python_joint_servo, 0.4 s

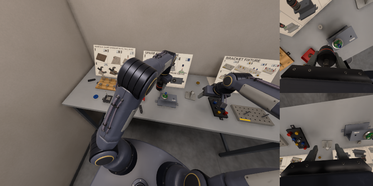R joints 8 19 16 95 -29 52 9, 527 -229 190, 33 6 -94, -16 99 1, 59. L joints -48 47 -44 73 9 72 161, 537 64 179, 5 3 -100, -49 -87 -5, 52. Torso joints 518. Base. Camera 44 27 666, 59 23 -77, 37 -93 0
right.servo_j([0.144, 0.332, 0.276, 1.663, -0.510, 0.901, 0.153])
right.gripper.move(0.059)
left.servo_j([-0.831, 0.823, -0.768, 1.277, 0.165, 1.252, 2.805])
left.gripper.move(0.052)
torso.move(0.518)
base.move(0.000, 0.000, 0.000)

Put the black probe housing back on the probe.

right.servo_j([0.167, 0.325, 0.272, 1.655, -0.497, 0.906, 0.116])
left.servo_j([-0.852, 0.924, -0.720, 1.218, 0.228, 1.268, 2.897])
left.gripper.move(0.042)
